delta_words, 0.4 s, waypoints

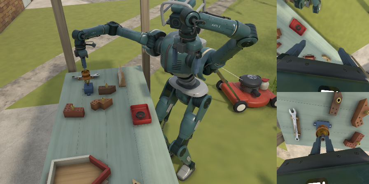R -388 712 1343, 0 100 0, 47 0 -88, 17. L 184 485 878, 0 100 0, 63 0 -77, 110. Base. Camera 919, -2 57 82, 100 4 0

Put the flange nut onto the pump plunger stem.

R down 11 away 1 close 4 B500500500
